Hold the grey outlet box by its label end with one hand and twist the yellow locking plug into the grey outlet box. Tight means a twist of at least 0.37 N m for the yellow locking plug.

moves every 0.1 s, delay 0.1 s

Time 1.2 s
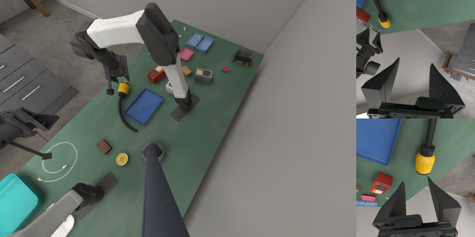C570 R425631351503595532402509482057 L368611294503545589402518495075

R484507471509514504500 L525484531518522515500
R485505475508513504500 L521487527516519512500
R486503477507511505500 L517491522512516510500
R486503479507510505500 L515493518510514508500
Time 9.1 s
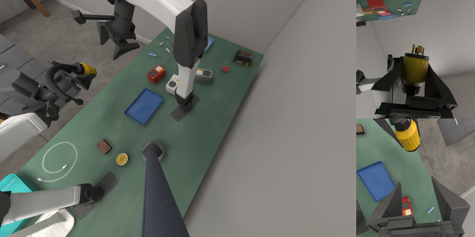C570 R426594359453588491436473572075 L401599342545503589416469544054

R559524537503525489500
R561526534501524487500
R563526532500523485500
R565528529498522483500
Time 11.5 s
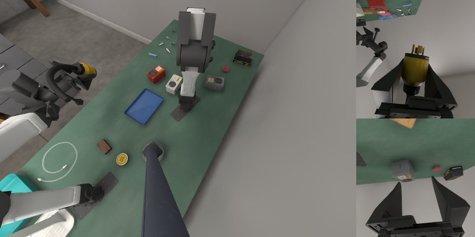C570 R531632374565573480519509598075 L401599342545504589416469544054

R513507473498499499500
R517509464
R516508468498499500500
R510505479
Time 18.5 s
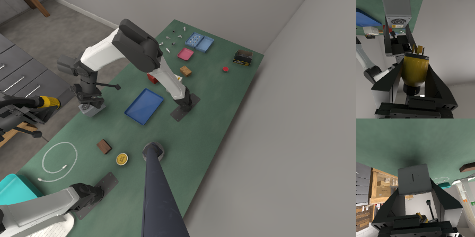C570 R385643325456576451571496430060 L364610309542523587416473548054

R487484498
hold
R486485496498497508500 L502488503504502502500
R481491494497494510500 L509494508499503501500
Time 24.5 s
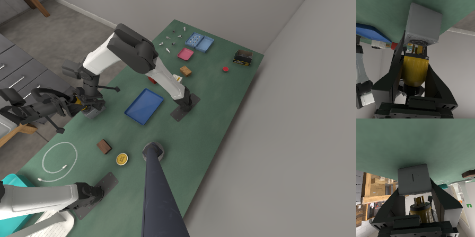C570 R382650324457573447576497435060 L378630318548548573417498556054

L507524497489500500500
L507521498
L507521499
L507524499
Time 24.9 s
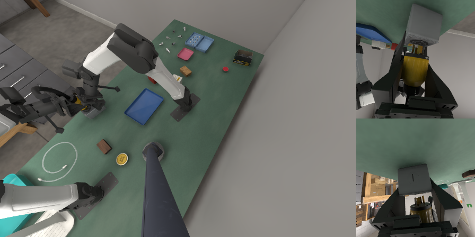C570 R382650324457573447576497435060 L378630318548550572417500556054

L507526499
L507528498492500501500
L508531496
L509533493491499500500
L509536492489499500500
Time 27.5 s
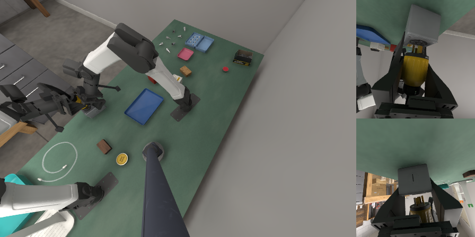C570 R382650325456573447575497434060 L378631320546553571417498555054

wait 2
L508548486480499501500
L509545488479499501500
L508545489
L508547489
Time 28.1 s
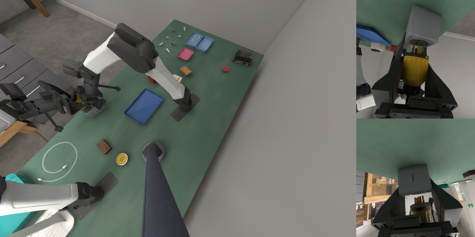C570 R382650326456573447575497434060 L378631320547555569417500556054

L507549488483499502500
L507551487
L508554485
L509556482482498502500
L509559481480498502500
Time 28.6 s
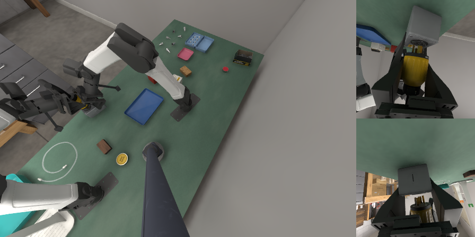C570 R382650326456573447575497434060 L378631320547555569417500556054

L508560479478498501500
L508561479
L508562479477498501500
hold
L508562479
hold
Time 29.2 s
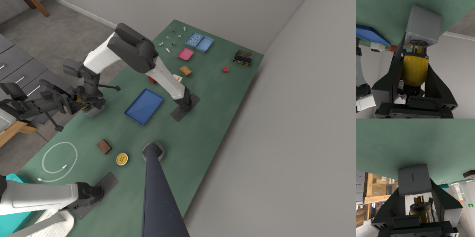C570 R382650326456573447575497434060 L378631320547554570417500556054

hold
R497502490500497502500 L506548484481499502500
R497501492 L504533488485500502500
R498501494500498501500 L503521492488500502500
R499501496 L502509496492500502500
R499501497500499500500 L501500500495501502500
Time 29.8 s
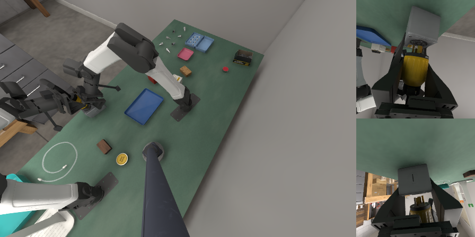C570 R382650326456573447575497434060 L378630320547556568418500557054

R500500499500500500510 L500492504499501502500
L499490508
R500500498
hold
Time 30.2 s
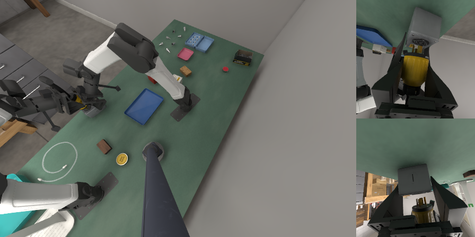C570 R382650326456573448574497433070 L378629319547558566418501557054

hold
R500499499497500503500
R501499500494500505500
R501498500492500506500
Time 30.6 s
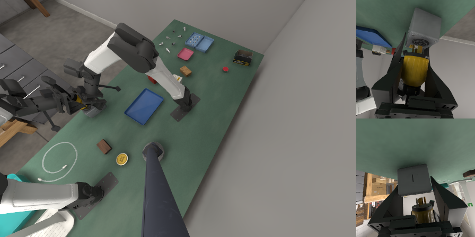C570 R382650326455571446574497433070 L378629319546559566418501557054

R501496502492501507500
R500494503
R500495502498500503460
R499496500499500501460
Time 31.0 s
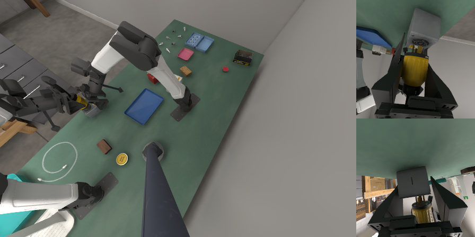C570 R383650327450564441574496433070 L378629319546559566418501557054

R499496500499500501460
R499496500500500501490
R499496500500500501490
R499496501499500501490
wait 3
R499496500
hold
hold
L498497507503502500500
L498499507503503500500
L501499507504504500500
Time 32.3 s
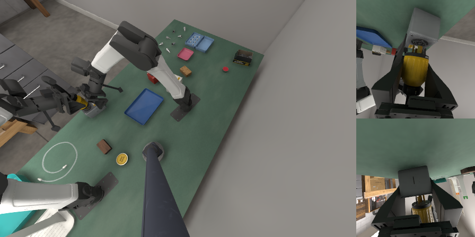C570 R383650327450564441574496433060 L378630319546559566418501557054

L502495507
L501493507
L499494506
L502496504504501500500
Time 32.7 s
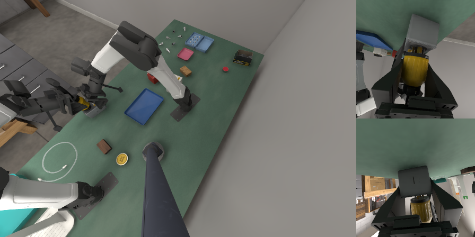C570 R383650327450564441574496433060 L378633319548560564419502559054

L503497502
L501497500503501500500
L502497500501501499500
L502497500
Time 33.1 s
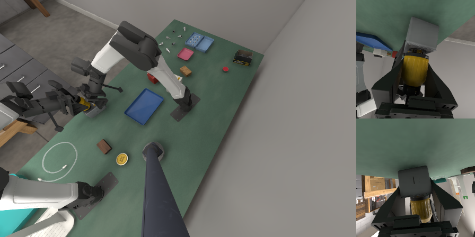C570 R383650327450564441574496433060 L378634319547560565419500559054

L502498500500500499500
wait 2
L501513491494499499500
L503527482487498498500
L503541471481496498500
L504555460474495497500
L505567449468494496500
L509579438461494496500
L510590426455493496500
L511599413449493496500
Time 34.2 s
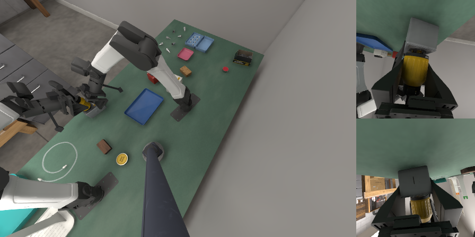C570 R383650327450564441574496433060 L378636318547561563419502559054

L513605403444493496500
L514607397441493496500
L512590407447493496500
L510581421454493497500
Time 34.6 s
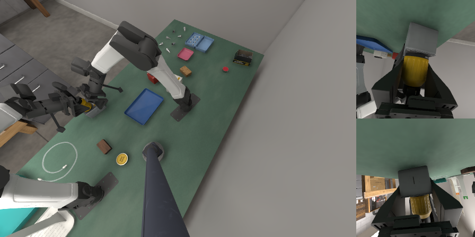C570 R383650327450564441574496433060 L378640317548562562419504559054

L508570435461494497500
L506564445466494497500
L505563447467494497500
L506564446467494496500
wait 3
R500498499 L505559453470500498500
R500499498499499501500 L504554460474507499500
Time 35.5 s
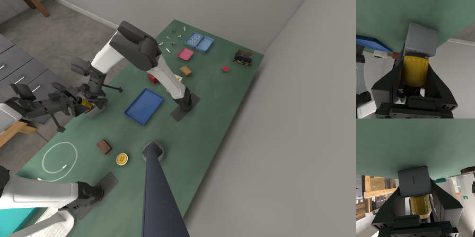C570 R383650326450564441574496433060 L378638318548561563420502559054

R501501499500499500500 L502548465478512500500
R502502499500498500500 L502543471481514501500
R503503499 L502538476484515502500
R504505498 L501533480487516503500
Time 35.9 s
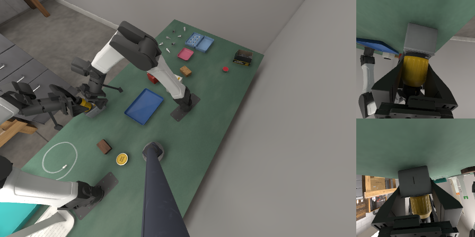C570 R383650326451564441575496434060 L378638318557561555430501571054

R504506496500497499500 L499530482490515504500
R505508497 L500527485491513504500
L500527486491510505500
hold
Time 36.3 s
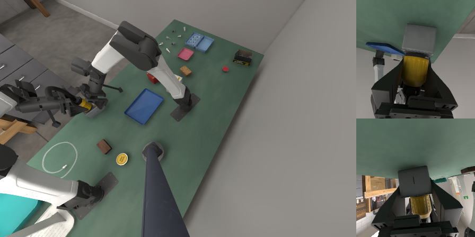C570 R383650326450564441574496433060 L379638318565560547441501581054

R505508496500496499500 L498527486492505505500
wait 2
R505507497 L500514491496504504500
R505506498500497499500 L501502496500503502500
R505506497500498498500 L502490501503502500500
L504482505506502499500
R504506499500499498500 L504488503503502500500
R504505500500500498500 L503495500500501501521
L501496499
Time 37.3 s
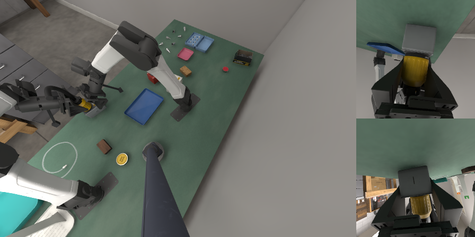C570 R383650326450564441574496433060 L379637319565560547441501581054

hold
L504495500
L504494498
L491491488501500500500
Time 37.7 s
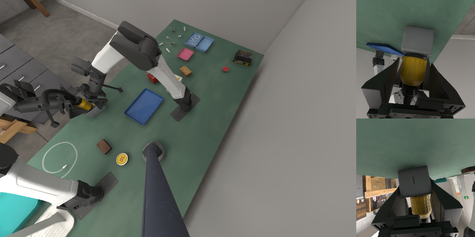C570 R383650326450564441574496433060 L377637318564560547440501580075

L477487476501497500500
L468485466501491500500
R503500500 L464486461501485500500
R503478501499500500500 L470489462501483500500
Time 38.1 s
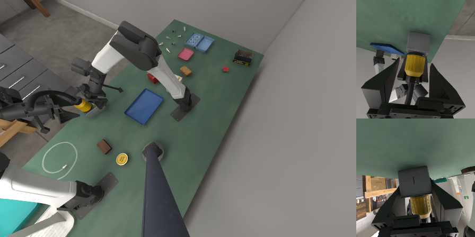C570 R383650327450564441574496433060 L368634309560561552435501576075

R504454504499501502500 L478491467501485499500
R509435515498510503500 L488494479501491499500
R509421529500519505500
R508420537500526507500
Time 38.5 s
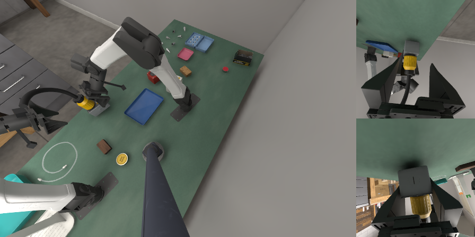C570 R391645330454569445567487427060 L360631298551560561423501564075

R510428538500528507500
R516442536499529504500
R520453535499529502500
R521460535499529501500
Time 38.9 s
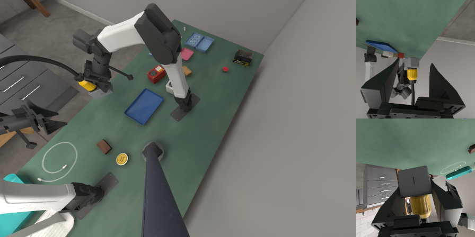C570 R402632345444576467532483407060 L360632298551560561423501564075

R521462536499530502500 L501498500
R520463537500530503500
R519462538501531504500
R520461539502531505500
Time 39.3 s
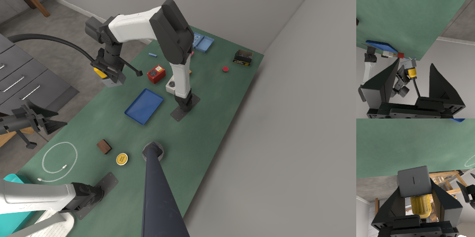C570 R418629357450586488488479403060 L360632298551560561423501564075

R522462540503531505500
R525464540504531505500
R527466540505532504500
R529469540505532504500
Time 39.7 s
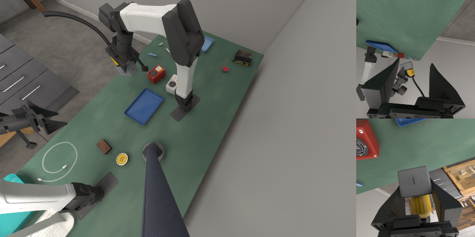C570 R434625368460591506447482417060 L360632298551560561423501564075

R531471539506532504500
R532472538508532504500
R534472537509532503500
R537475536509532502500
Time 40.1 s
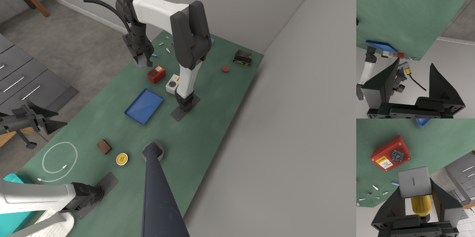C570 R452622377476595519416489446059 L360632298551560561423501564075

R540478535509533501500
R543479533511533500500
R546480531513533499500
R549483527513533498500
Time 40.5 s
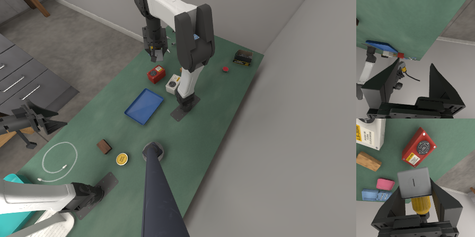C570 R471620384495597525401499485060 L360632298551560561423501564075

R553487524513533497500
R556490520513533495500
R558492517513533494500
R557493512514533492500
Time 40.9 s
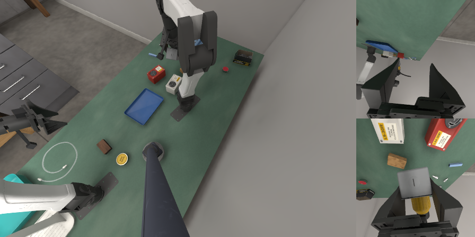C570 R492621386516595526404509527060 L360632298551560561423501564075

R557495508515533490500
R556497502515532489500
R558499497516533488500
R558501491516533486500
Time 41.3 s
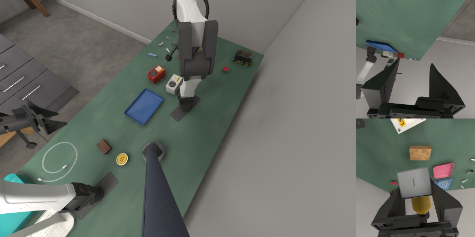C570 R512625381537591518425518563060 L360632298551560561423501564075

R556502487515532484500
R556503483515531482500
R556505480515531480500
R556506478515530478500
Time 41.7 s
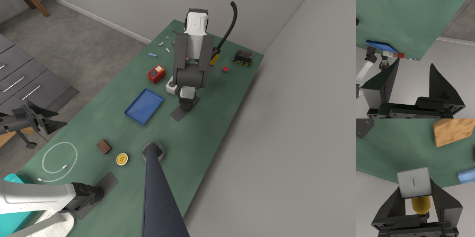C570 R529630370554584504459522588060 L360632298551560561423501564075

R552505479513528478500
R545504484512523479500
R538504490511518480500
R530505498510514481500
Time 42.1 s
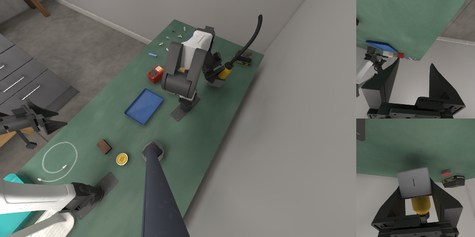C570 R541638357566574488493522597060 L360632298551560561423501564075

R524505504509512482500
R520498509508508485500
R519491511
R517487511506502488500
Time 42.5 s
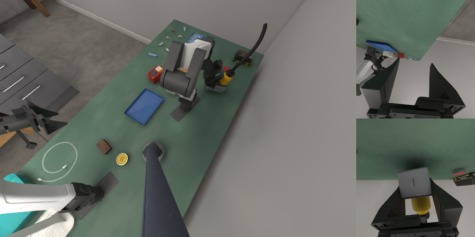C570 R544644354569570482507519598060 L360632298551560561423501564075

hold
hold
hold
hold
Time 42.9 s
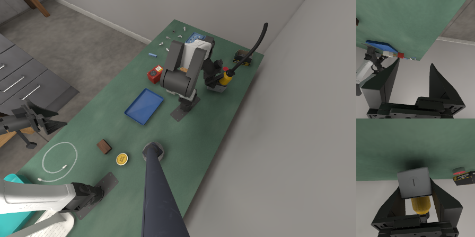C570 R544644354570570482507518598060 L360632298551560561423501564075

hold
hold
R521488511
R525491511504502489500
R520496510504504491500
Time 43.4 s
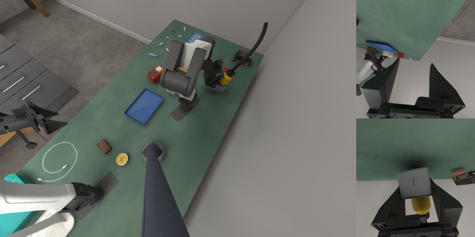C570 R545644355570569482507518598060 L360632298551560561423501564075

R511502506504505492505
R502507503502505494500
R497513499500505496500
R494515496498504499500
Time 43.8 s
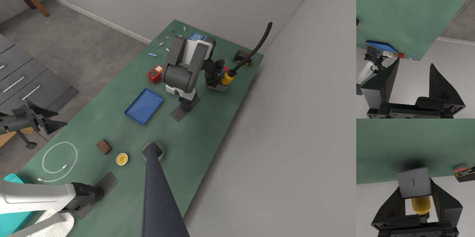C570 R547646358572567482513512598060 L360632298551560561423501564075

R492517493
R493514492497502502500
hold
hold
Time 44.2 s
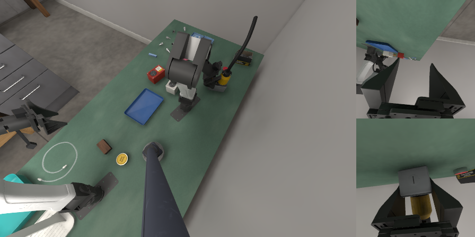C570 R546649358573566481516511598060 L360632298551560561423501564075

hold
hold
hold
hold
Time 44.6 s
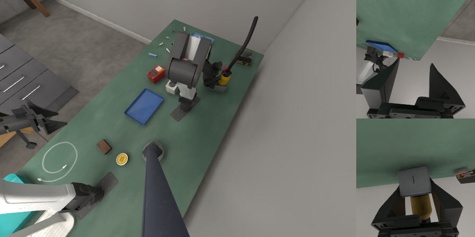C570 R546649358573566480516511598060 L360632298551560561423501564075

hold
hold
hold
R496506492497501502515
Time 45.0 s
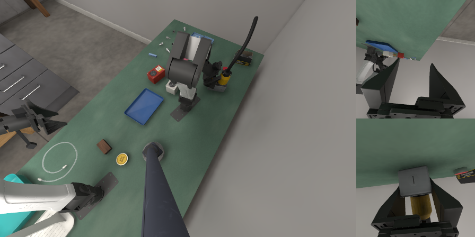C570 R546649358573566480516511598060 L360632298551560561423501564075

hold
hold
R497504493498501502500
R493494497
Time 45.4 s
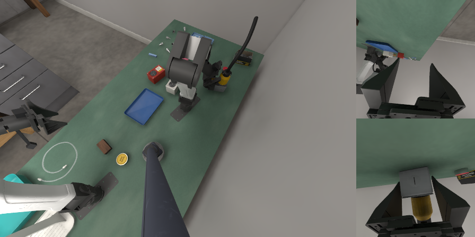C570 R546650358572566480516512598075 L360632298551560561423501564075

R488475504500500500500
R481460510502496499500
R472457512503491498500
R468463508501488498500
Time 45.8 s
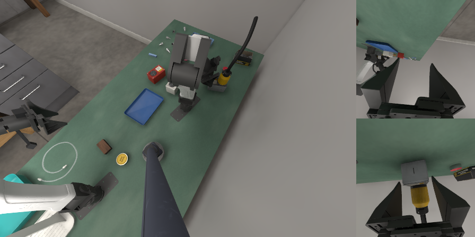C570 R540641360572567482513512598075 L360632298551560561423501564075

R468471506500487498500
R476478504500490498500
R488487502
hold
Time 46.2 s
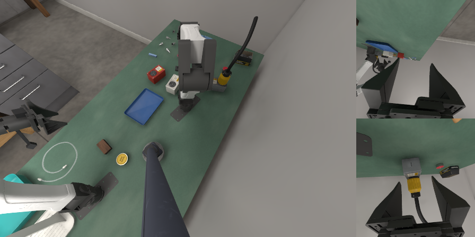C570 R529632362574567493499512599075 L360632298551560561423501564075

hold
hold
hold
hold
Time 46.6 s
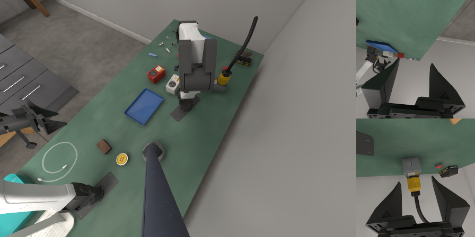C570 R529632362574566493499512599075 L360632298551560561423501564075

hold
hold
hold
hold
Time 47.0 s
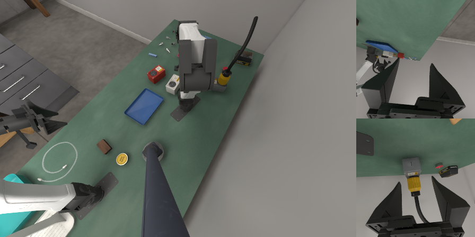C570 R529632362574566493499512599075 L360632298551560561423501564075

done
